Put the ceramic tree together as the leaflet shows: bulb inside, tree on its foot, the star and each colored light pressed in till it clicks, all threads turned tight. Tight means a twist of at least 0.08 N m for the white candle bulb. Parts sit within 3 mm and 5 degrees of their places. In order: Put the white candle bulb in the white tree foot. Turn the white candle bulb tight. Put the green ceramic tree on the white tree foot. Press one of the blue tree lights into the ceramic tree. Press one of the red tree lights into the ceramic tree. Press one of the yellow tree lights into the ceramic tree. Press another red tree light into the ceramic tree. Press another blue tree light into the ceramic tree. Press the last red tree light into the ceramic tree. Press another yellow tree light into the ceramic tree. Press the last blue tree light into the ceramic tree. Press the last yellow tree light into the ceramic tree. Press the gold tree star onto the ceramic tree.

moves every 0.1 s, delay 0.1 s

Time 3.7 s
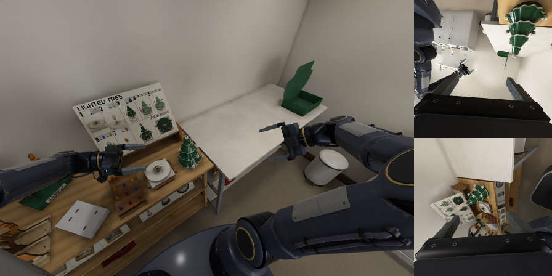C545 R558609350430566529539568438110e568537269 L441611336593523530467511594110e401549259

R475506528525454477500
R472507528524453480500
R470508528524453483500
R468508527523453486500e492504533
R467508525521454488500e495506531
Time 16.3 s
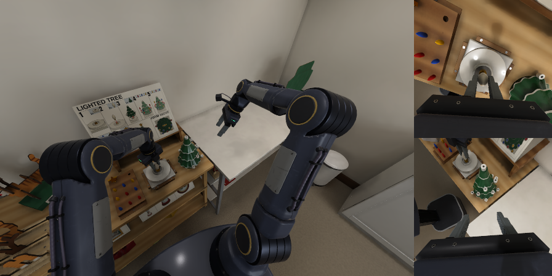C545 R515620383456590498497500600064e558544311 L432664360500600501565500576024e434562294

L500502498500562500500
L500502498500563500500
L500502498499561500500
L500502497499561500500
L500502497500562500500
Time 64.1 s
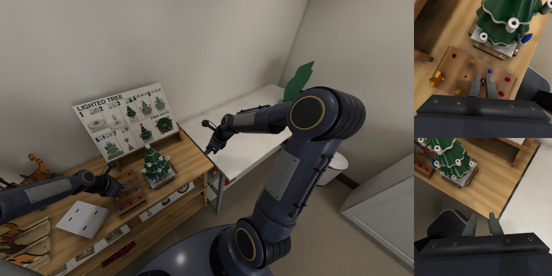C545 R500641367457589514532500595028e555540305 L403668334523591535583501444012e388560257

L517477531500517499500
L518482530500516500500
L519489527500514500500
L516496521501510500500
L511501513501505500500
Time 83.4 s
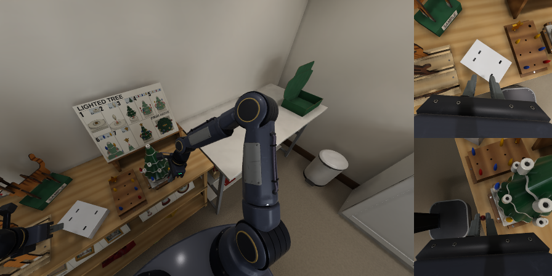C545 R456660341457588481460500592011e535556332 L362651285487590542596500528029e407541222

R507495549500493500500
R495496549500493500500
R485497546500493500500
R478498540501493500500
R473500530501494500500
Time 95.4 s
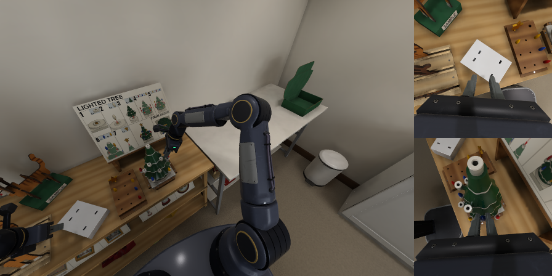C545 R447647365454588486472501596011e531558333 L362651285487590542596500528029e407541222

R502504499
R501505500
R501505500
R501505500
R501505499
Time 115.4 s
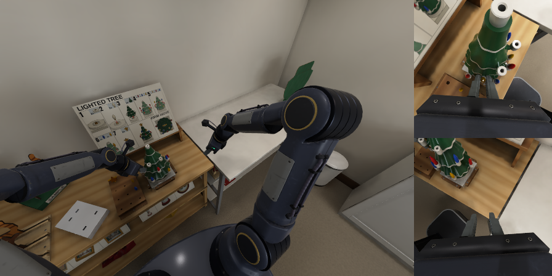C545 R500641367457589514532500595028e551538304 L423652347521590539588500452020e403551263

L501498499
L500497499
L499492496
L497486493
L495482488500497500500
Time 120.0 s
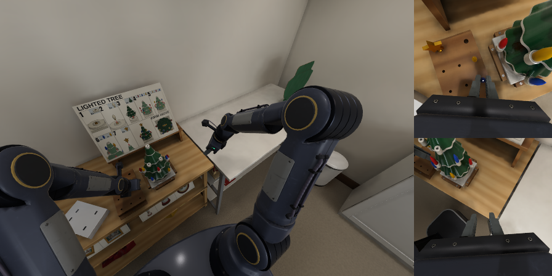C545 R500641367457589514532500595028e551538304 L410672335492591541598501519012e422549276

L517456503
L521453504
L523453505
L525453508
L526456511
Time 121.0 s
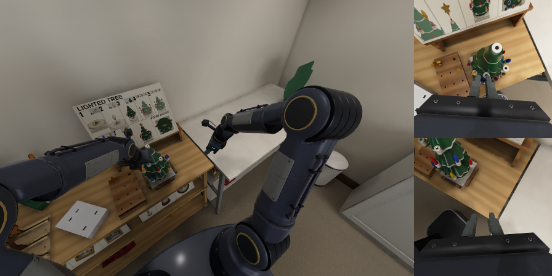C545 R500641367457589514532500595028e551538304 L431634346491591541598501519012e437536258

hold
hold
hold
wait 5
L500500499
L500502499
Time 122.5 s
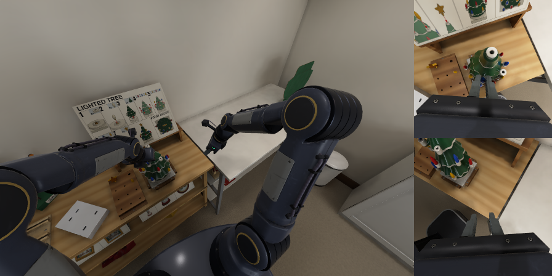C545 R500641367457589514532500595028e551538304 L432637348491591541598501519012e438537261

L500507498
L500507498
L500508499
L500509499
hold
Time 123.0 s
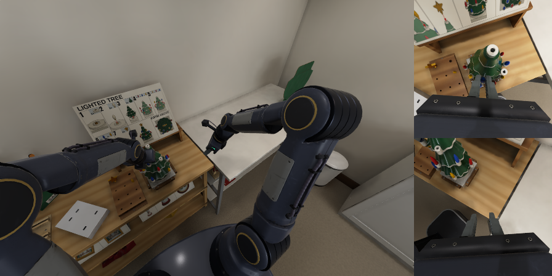C545 R500641367457589514532500595028e551538304 L432639349491590542598501519012e438537263

hold
L500503498
L500502498500500500514
L500501498
hold
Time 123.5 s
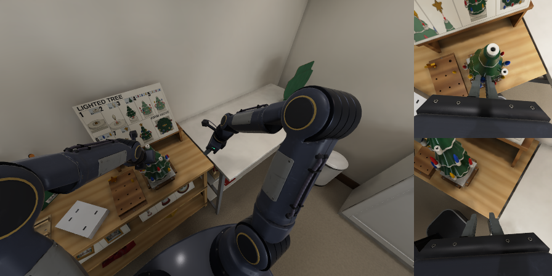C545 R500641367457589514532500595028e551539304 L432639349491590542598501519012e438537262

hold
L500498499
L501493496
L501486492
L500481486500501500500
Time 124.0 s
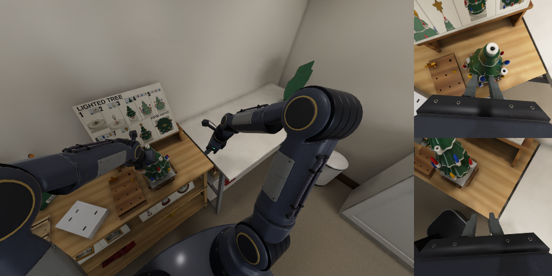C545 R500641367457589514532500595028e551538304 L432638347491590542598501519026e439537262

L496482482500503500503
L486496479500508500500
L475513480501511500500
L468527487501512500500
L467534494501512500500
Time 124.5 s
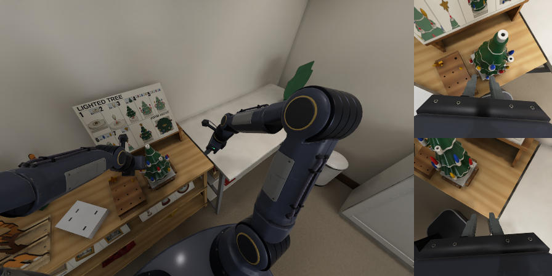C545 R500641367457589514532500595028e551538304 L425637339496590544600501507029e431535252

L467537500501512500500
L468538503501512500500
L468537505501511500500
L469537505501510500500
L473535506501509500500
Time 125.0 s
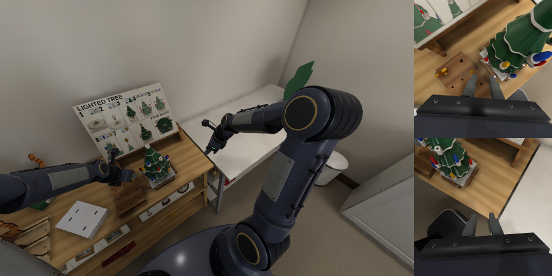C545 R500641367457589514532500595028e551538304 L408657340506589544599501486029e411545261

L479531506501507500500
L486523506501505500500
L492515504500503500500
L496508502
hold
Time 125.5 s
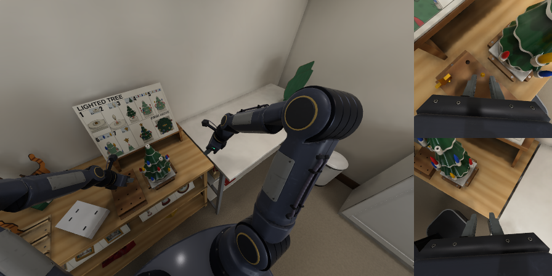C545 R500641367457589514532500595028e551538304 L400670343510589544597500476029e396557266

hold
hold
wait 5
L502506502
L503514505
L503518506
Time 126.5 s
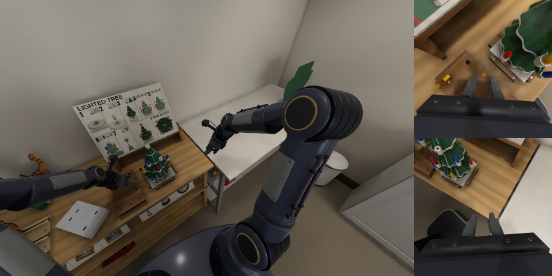C545 R500641367457589514532500595028e551538304 L400672344510589544597500476029e396558268

L502515505
L502508503
hold
hold
L500499498501500500472
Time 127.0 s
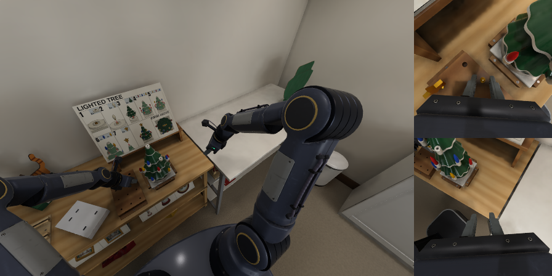C545 R500641367457589514532500595028e551538304 L401677346510589544597501476029e395563273

hold
hold
hold
hold
hold
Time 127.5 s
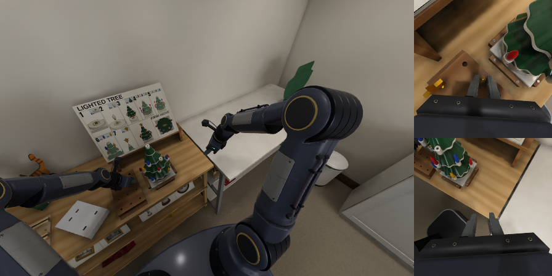C545 R500641367457589514532500595028e551538304 L401677346510589545597501476012e395563272

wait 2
L500498500
L501492500
L502484498
L509477494500497500500
L517474489500493500500
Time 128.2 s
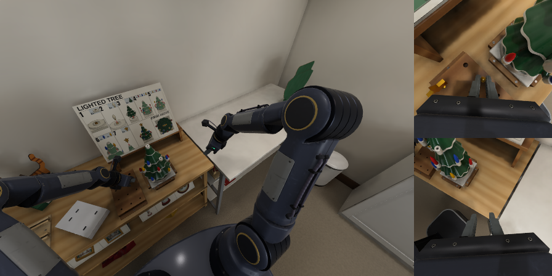C545 R500641367457589514532500595028e551538304 L401674346510589545597501476012e396561271

L527471486500488500500
L534469483499484500500
L538469485499483500500
L539470489500483500500e563472490
L538471494500482500500e561479489
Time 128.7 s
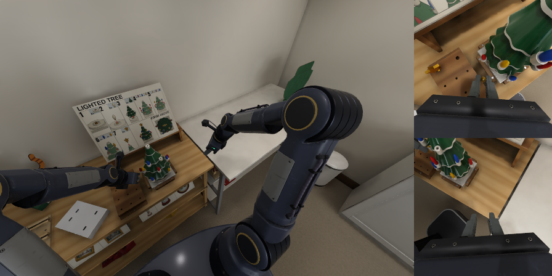C545 R500641367457589514532500595028e551538304 L415659339500589546600500498012e419544266

L538470498500481500500e561484486
L539469503500481500500e562489486
L537470507500481500500e558495488
L534470514500481500500e553500493
L529472521500481500500e546505500
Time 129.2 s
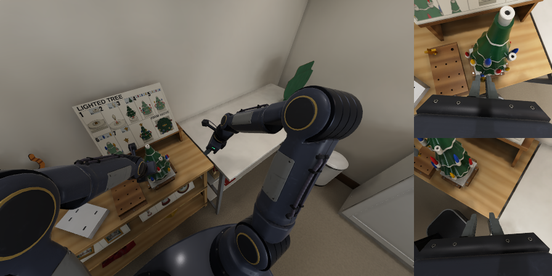C545 R500641367457589514532500595028e551538304 L435644339486589543595500531012e450536259

L520479526500483500500e535510511
L510488530501486500500e524513520
L503495528501490500500
L500499522500494500500
L500499512500497500500
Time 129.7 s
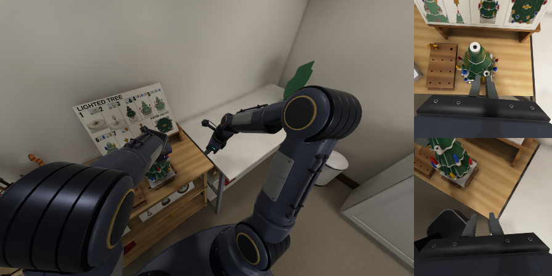C545 R499641367457589514532500595028e551539304 L444635353474589537582500557012e466541265

L499499504501499500500
hold
hold
L500499499
hold
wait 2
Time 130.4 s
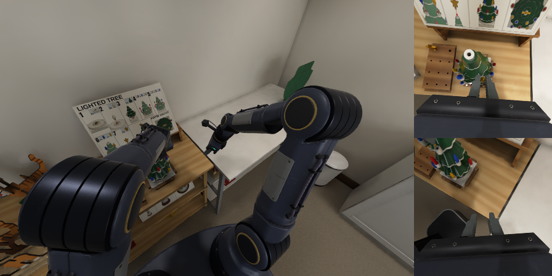C545 R500641367457589514532500595028e551538304 L444635357473589537581500559012e467543268

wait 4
L499499499
hold
hold
hold
L499501498
L498502498
L498504499
L499505499
L500505499
L500505498
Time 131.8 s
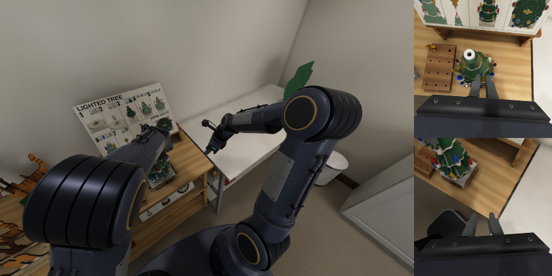C545 R500641367457589514532500595028e551538304 L443637357473589537581500559012e467543269

L500506498
L500507499
L500507499
L500508499
L499508498
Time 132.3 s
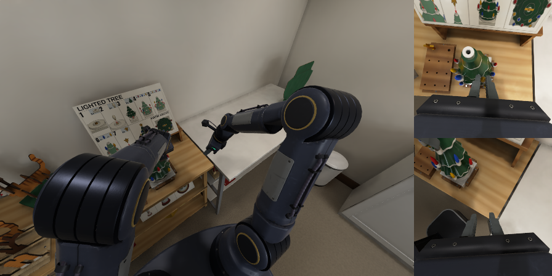C545 R499641367457589514532500595028e551539304 L443639357472589537581500559012e468544270

L499506498
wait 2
L499503498
L499502499499500500514
L499501499
hold
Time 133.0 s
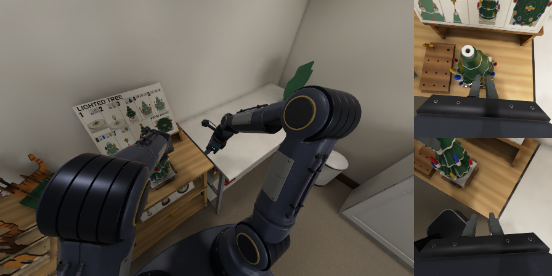C545 R499641367457589514532500595028e551539304 L443639357472588538581500559012e468544270

hold
hold
L500499498
L501498497
L502492495
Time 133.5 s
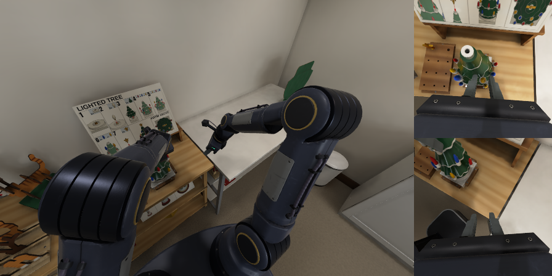C545 R500641367457589514532500595028e551538304 L443640357472589537581501559026e468544270

L503486492
L504483486500504500500
L502485480500508500500
L498493475500512500500
L493501473500516500503
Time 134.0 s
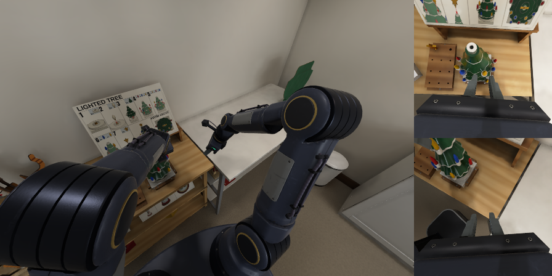C545 R500641367457589514532500595028e551538304 L445634351475589539584500554026e466540263

L490506473500518500500
L487508476500519500500
L485510479500519500500
L483511482500519500500
L481511484500518500500
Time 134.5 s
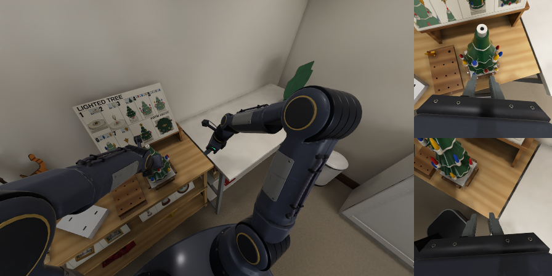C545 R500641367457589514532500595028e551539304 L440637339488589545597501525029e449534253

L478511487500518500500
L476512490500518500500
L473513492501519500500
L471512495501519500500
L468512498501519500500
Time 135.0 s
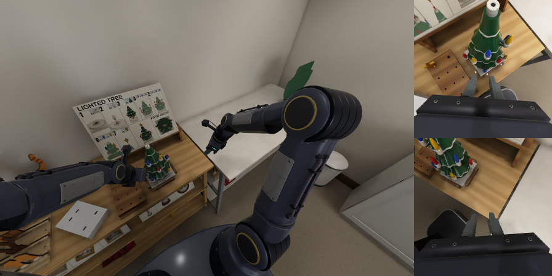C545 R500641367457589514532500595028e551539304 L428644334503588547600501492029e425536251

L466513500500519499500e457518501
L464514502500519499500
L461515504500519500500
L456516506501519500500
L455516508501519500500
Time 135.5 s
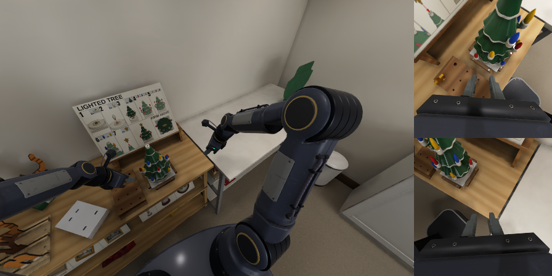C545 R500641367457589514532500595028e551538304 L410651335520588543591500458029e403546252

L451516509501519500500
L452516510500518500500
L452516510500517500500
L457516510501516500500
L462515510501514500500
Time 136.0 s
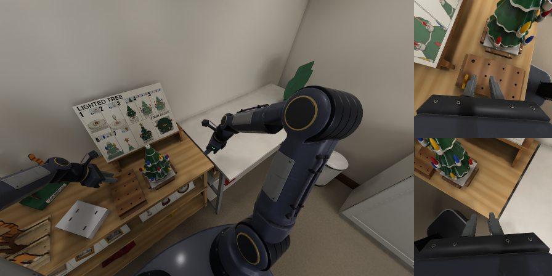C545 R500641367457589514532500595028e551538304 L385659340534588534572500431029e386563258

L472512508500511501500
L482508505500507501500
L492503502
hold
hold
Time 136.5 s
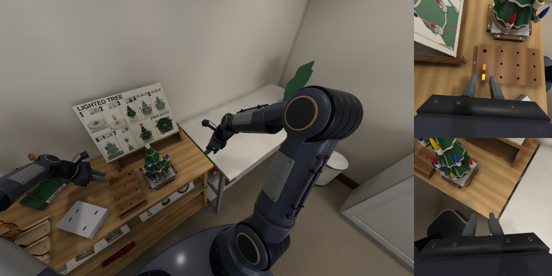C545 R500641367457589514532500595028e551538304 L372665343539588528559500419029e379576264

hold
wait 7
L502499500
hold
hold
hold
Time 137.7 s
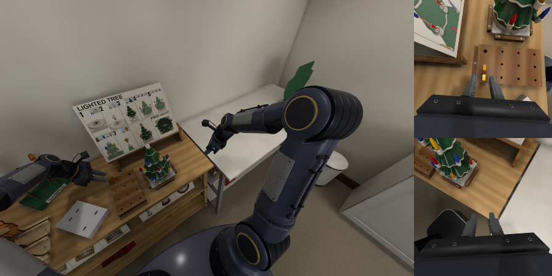C545 R500641367457589514532500595028e551538304 L372665343539588529559500419029e379576264

L504505501
L507512503
L510518504
L510519504
L510516504
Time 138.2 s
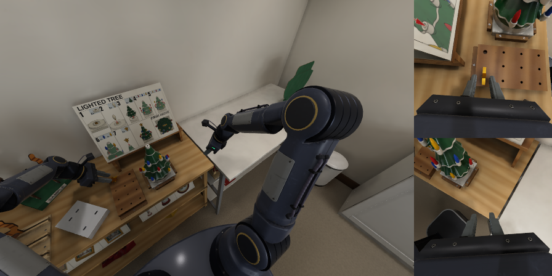C545 R500641367457589514532500595028e551538304 L375670345539588529559500419029e379578266

L508512503
L504506501
hold
hold
L500499499500500500471
hold
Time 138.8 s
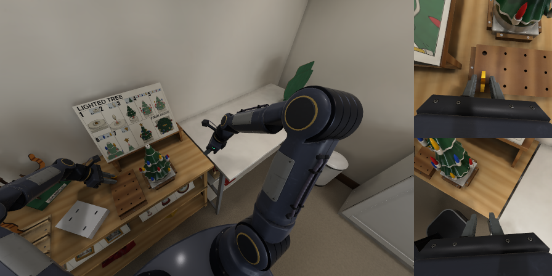C545 R500641367457589514532500595028e551538304 L377675346539588529559500419029e379581268

hold
hold
hold
hold
L501498499
L501492500
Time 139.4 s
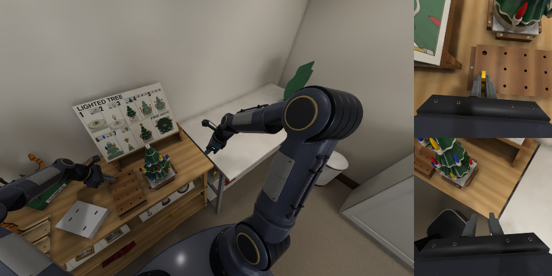C545 R500641367457589514532500595028e551538304 L377675346539588529559500419008e379581268

L502485500
L506478501
L512472502
L520465504500501500500
L526460505
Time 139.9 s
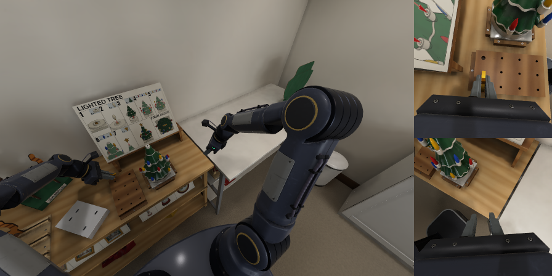C545 R500641367457589514532500595028e551538304 L380667347539588529559500420008e381575267

L531458506
L532458506
L534458507
L533460507
L535459508500501499500
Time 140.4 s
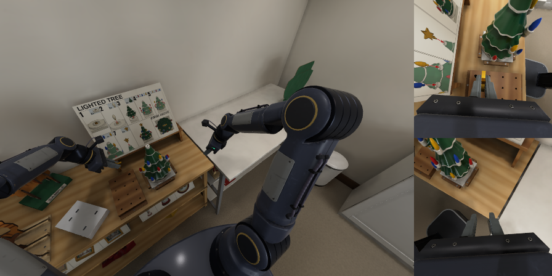C545 R500641367457589514532500595028e551538304 L395646350538588528559500419008e390562264

L535459507
L536460508
L537461508
L538465509500501500500
L538468509
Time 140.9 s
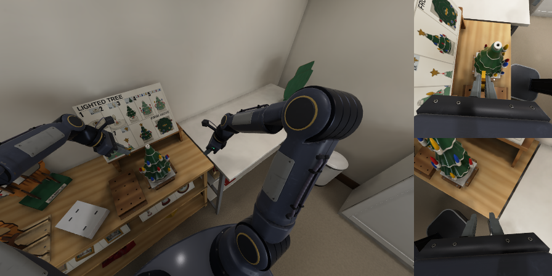C545 R500641367457589514532500595028e551538304 L413625355539588528558500419008e399553263

L536477509
L533485508
L526493507
L518496505
L509498502
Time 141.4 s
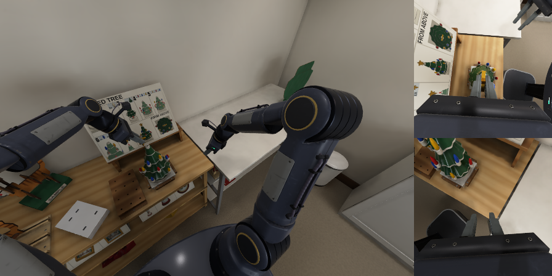C545 R500641367457589514532500595028e551538304 L431614360539588528557500418008e406550266

L503499500
hold
hold
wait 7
L499501500
L498503500
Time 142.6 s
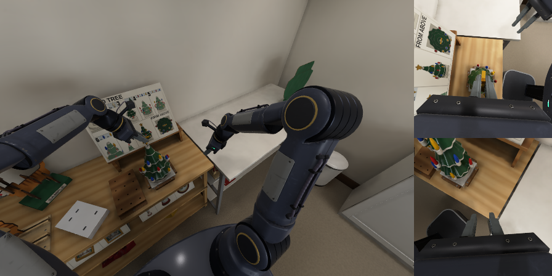C545 R500641367457589514532500595028e551538304 L433614361540588528557500418008e407550267

L498505500
L500506499
L501506499
L500505499
L500505499
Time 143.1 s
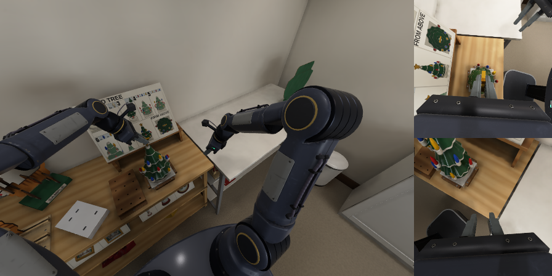C545 R500641367457589514532500595028e551538304 L433617361540588528558500418008e407551268

L500505499
L500505499
L500505499
L500507499
L500509499
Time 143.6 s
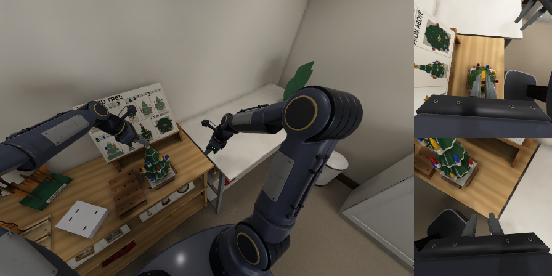C545 R500641367457589514532500595028e551538304 L433619361540587528557500418008e406551268

L500511499
L500512499
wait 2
L500506499
L500502499499500501519
L500501499
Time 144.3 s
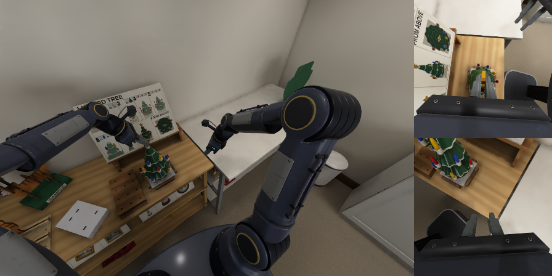C545 R499641367457589514532500595028e551539305 L433619362540587528557500418008e406551269

hold
hold
hold
hold
L500497498
